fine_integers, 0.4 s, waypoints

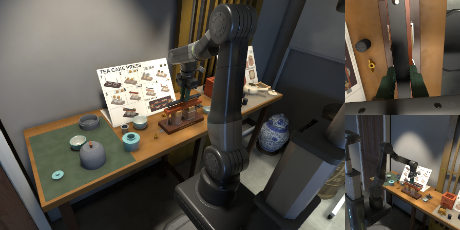R 468 -142 959, 0 0 -100, -100 -2 0, 22. Base. Camera -211 476 1472, 64 -52 -56, -59 -81 7
46759,-14167,95859,22469,-21925,-58,2161,0,0,0

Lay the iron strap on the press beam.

46706,-14182,95074,22469,-21928,-64,37,4,-6,0
